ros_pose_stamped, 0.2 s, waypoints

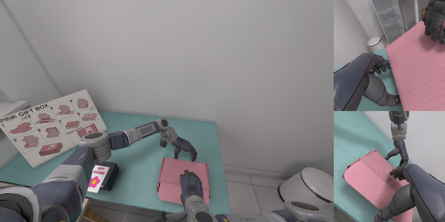R 311 -25 850, 16 0 -99, 97 18 16, 96, tips 16 -12 123, 21 106 124, 4 106 125, -12 107 122, -28 104 102. L 485 -18 780, -30 -14 -94, -7 99 -13, 69, tips 15 -5 125, 21 -89 125, 4 -89 125, -12 -90 122, -27 -90 109. Base. Camera 116 14 1447, 74 13 -66, 17 -99 0
right_pose: {position: {x: 0.3109, y: -0.0248, z: 0.8499}, orientation: {x: 0.636, y: 0.767, z: 0.051, w: 0.061}}
right_gripper: {position: 0.0960}
right_thumb: {thumb_x: 0.0155, thumb_y: -0.0118, thumb_z: 0.1232}
right_index: {index_x: 0.0209, index_y: 0.1057, index_z: 0.1241}
right_middle: {middle_x: 0.0038, middle_y: 0.1061, middle_z: 0.1255}
right_ring: {ring_x: -0.0122, ring_y: 0.1071, ring_z: 0.1217}
right_little: {little_x: -0.0282, little_y: 0.1043, little_z: 0.1023}
left_pose: {position: {x: 0.4849, y: -0.0183, z: 0.7803}, orientation: {x: 0.025, y: -0.986, z: 0.069, w: 0.153}}
left_gripper: {position: 0.0695}
left_thumb: {thumb_x: 0.0148, thumb_y: -0.0045, thumb_z: 0.1248}
left_index: {index_x: 0.0208, index_y: -0.0889, index_z: 0.1254}
left_middle: {middle_x: 0.0038, middle_y: -0.0891, middle_z: 0.1253}
left_ring: {ring_x: -0.0124, ring_y: -0.0899, ring_z: 0.1215}
left_little: {little_x: -0.0273, little_y: -0.0903, little_z: 0.1088}
base: {forward: 0.0000, left: 0.0000, turn_left: 0.000}

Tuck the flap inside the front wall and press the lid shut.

right_pose: {position: {x: 0.3250, y: -0.0252, z: 0.8509}, orientation: {x: 0.636, y: 0.768, z: 0.050, w: 0.057}}
right_thumb: {thumb_x: 0.0155, thumb_y: -0.0112, thumb_z: 0.1233}
right_index: {index_x: 0.0210, index_y: 0.1058, index_z: 0.1246}
right_middle: {middle_x: 0.0039, middle_y: 0.1059, middle_z: 0.1254}
right_little: {little_x: -0.0283, little_y: 0.1038, little_z: 0.1026}
left_pose: {position: {x: 0.4852, y: -0.0182, z: 0.7799}, orientation: {x: 0.025, y: -0.986, z: 0.069, w: 0.152}}
left_gripper: {position: 0.0693}
left_thumb: {thumb_x: 0.0149, thumb_y: -0.0046, thumb_z: 0.1248}
left_index: {index_x: 0.0209, index_y: -0.0887, index_z: 0.1254}
left_middle: {middle_x: 0.0040, middle_y: -0.0884, middle_z: 0.1255}
left_ring: {ring_x: -0.0124, ring_y: -0.0903, ring_z: 0.1215}
left_little: {little_x: -0.0272, little_y: -0.0916, little_z: 0.1081}
base: {forward: -0.0002, left: 0.0000, turn_left: 0.000}
